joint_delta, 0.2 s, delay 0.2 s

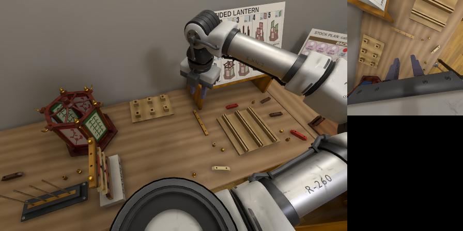R joints 73 105 -77 121 -79 93 87, 652 -85 287, 12 -9 -99, -60 -80 0, 30. Torso joints 674. Base. Head 0 52. Camera 245 -1 679, 62 0 -79, 0 -100 0

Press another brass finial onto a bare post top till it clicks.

R499500499499500500500500 B476565501 E500499
